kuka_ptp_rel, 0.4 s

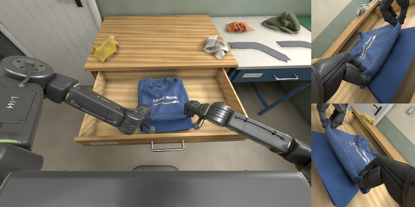R joints 18 58 -49 131 26 -56 38, 408 -159 95, 7 4 -100, 88 47 8, 3, tips 14 26 106, 18 42 105, 3 41 106, -11 39 102, -24 39 92. L joints 86 29 -126 130 15 -71 108, 392 40 95, 8 -2 -100, -94 32 -8, 4, tips 14 -26 106, 19 -44 106, 3 -43 106, -11 -39 103, -23 -40 92. Torso joints 664. Base. Head 0 57. Camera 123 -1 639, 54 0 -84, 0 -100 0

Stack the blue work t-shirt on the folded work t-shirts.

R: PTP_REL {A1 0.12, A2 -0.51, A3 -2.05, A4 -0.40, A5 1.53, A6 -2.79, A7 -2.05}
R: GRIP(0.0)
L: PTP_REL {A1 -1.34, A2 -1.18, A3 -0.14, A4 -0.95, A5 3.70, A6 1.63, A7 -1.61}
L: GRIP(0.0)
